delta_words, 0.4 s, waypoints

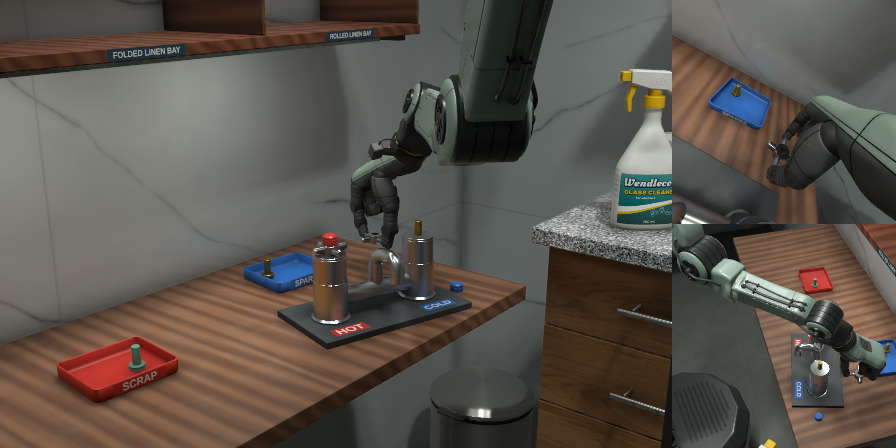R 63 426 1363, 0 100 -1, -54 1 84, 34, tips 21 20 149, 19 91 150, 8 54 76, -13 51 68. Camera 517, 0 29 96, 100 1 0

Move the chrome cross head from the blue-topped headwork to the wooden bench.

R left 13 down 56 away 20 tipaway 1 cw 1 close 16t500521497i503482497m500499501r500499501
